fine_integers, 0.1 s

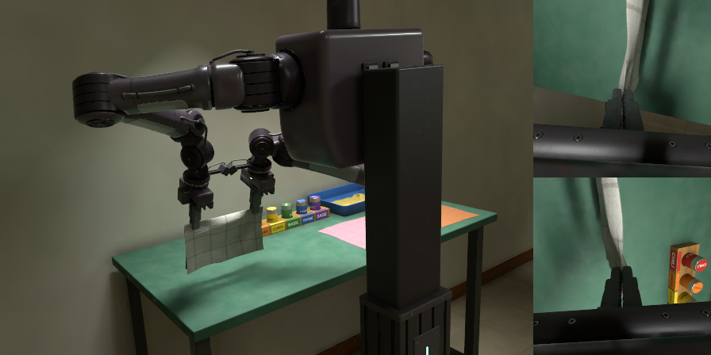R 411 39 1001, 29 0 -96, 96 -1 29, 2. L 412 230 1001, 29 0 -96, -96 1 -29, 2. Base. Camera -750 747 1412, 82 -53 -23, -56 -83 -6
41080,3924,100078,20718,20538,3058,224,41230,23047,100084,-20564,20676,-3085,219,0,0,0

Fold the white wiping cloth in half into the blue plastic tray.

41073,4040,100052,20714,20531,3063,0,41223,23183,100039,-20559,20670,-3090,31,12,-774,1
